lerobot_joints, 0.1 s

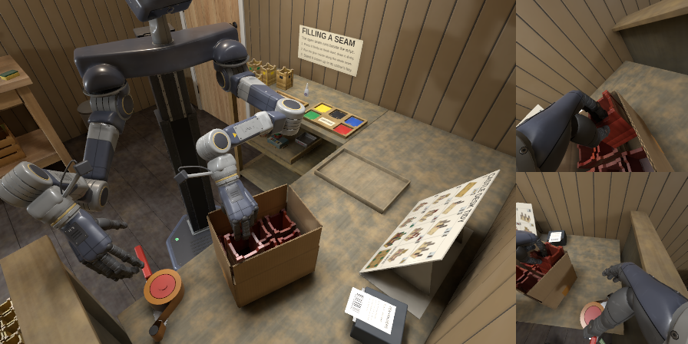R joints 32 64 -15 75 53 -107 14, 573 -262 302, -17 49 -86, 99 9 -14, 96, tips 15 -12 123, 21 106 124, 4 107 125, -13 107 122, -29 105 102. L joints 8 84 -77 76 39 -83 68, 619 -15 241, 13 0 -99, -99 -5 -13, 2, tips 15 -37 123, 23 -54 126, 6 -54 125, -10 -43 56, -22 -42 51. Torso joints 612. Base. Camera 1048 -147 862, -67 31 -67, 44 90 -3
{"right_j1.pos": 32.2, "right_j2.pos": 63.7, "right_j3.pos": -15.1, "right_j4.pos": 74.7, "right_j5.pos": 52.7, "right_j6.pos": -107.2, "right_j7.pos": 14.2, "right_grip.pos": 100, "right_thumb_x.pos": 15.0, "right_thumb_y.pos": -12.1, "right_thumb_z.pos": 122.9, "right_index_x.pos": 21.3, "right_index_y.pos": 105.9, "right_index_z.pos": 124.1, "right_middle_x.pos": 3.8, "right_middle_y.pos": 106.8, "right_middle_z.pos": 125.3, "right_ring_x.pos": -12.5, "right_ring_y.pos": 106.9, "right_ring_z.pos": 121.7, "right_little_x.pos": -28.5, "right_little_y.pos": 104.8, "right_little_z.pos": 102.0, "left_j1.pos": 8.3, "left_j2.pos": 83.6, "left_j3.pos": -77.1, "left_j4.pos": 75.7, "left_j5.pos": 39.3, "left_j6.pos": -82.9, "left_j7.pos": 67.6, "left_grip.pos": 3, "left_thumb_x.pos": 15.0, "left_thumb_y.pos": -36.7, "left_thumb_z.pos": 123.3, "left_index_x.pos": 23.4, "left_index_y.pos": -54.1, "left_index_z.pos": 125.6, "left_middle_x.pos": 6.4, "left_middle_y.pos": -54.1, "left_middle_z.pos": 124.8, "left_ring_x.pos": -10.1, "left_ring_y.pos": -43.2, "left_ring_z.pos": 55.7, "left_little_x.pos": -21.9, "left_little_y.pos": -41.7, "left_little_z.pos": 50.8, "t1.pos": 612.0, "forward.pos": 0.0, "left.pos": 0.0, "turn_left.pos": 0.0}

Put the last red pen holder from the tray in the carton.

{"right_j1.pos": 32.2, "right_j2.pos": 63.7, "right_j3.pos": -15.1, "right_j4.pos": 74.6, "right_j5.pos": 52.7, "right_j6.pos": -107.2, "right_j7.pos": 14.2, "right_grip.pos": 100, "right_thumb_x.pos": 14.8, "right_thumb_y.pos": -12.2, "right_thumb_z.pos": 123.4, "right_index_x.pos": 21.2, "right_index_y.pos": 105.6, "right_index_z.pos": 124.0, "right_middle_x.pos": 3.8, "right_middle_y.pos": 107.5, "right_middle_z.pos": 125.6, "right_ring_x.pos": -12.6, "right_ring_y.pos": 106.7, "right_ring_z.pos": 121.8, "right_little_x.pos": -28.0, "right_little_y.pos": 104.5, "right_little_z.pos": 102.4, "left_j1.pos": 8.0, "left_j2.pos": 78.0, "left_j3.pos": -80.0, "left_j4.pos": 74.6, "left_j5.pos": 34.4, "left_j6.pos": -78.9, "left_j7.pos": 69.6, "left_grip.pos": 0, "left_thumb_x.pos": 15.8, "left_thumb_y.pos": -53.8, "left_thumb_z.pos": 116.5, "left_index_x.pos": 22.1, "left_index_y.pos": -44.8, "left_index_z.pos": 121.6, "left_middle_x.pos": 5.5, "left_middle_y.pos": -44.7, "left_middle_z.pos": 119.7, "left_ring_x.pos": -10.2, "left_ring_y.pos": -43.5, "left_ring_z.pos": 55.5, "left_little_x.pos": -21.6, "left_little_y.pos": -41.7, "left_little_z.pos": 50.7, "t1.pos": 612.2, "forward.pos": 0.0, "left.pos": 0.1, "turn_left.pos": 0.0}
